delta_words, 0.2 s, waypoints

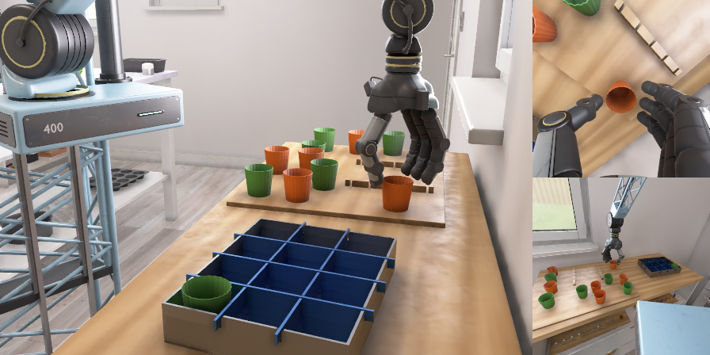R 236 274 937, 2 100 1, 92 -2 38, 62, tips 0 -44 176, 30 42 178, 0 42 178, -30 42 178. Camera 356, 0 29 96, 100 0 0

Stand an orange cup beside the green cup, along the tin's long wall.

R down 8 tipaway 0 close 15t500506500i500494500m500494500r500494500
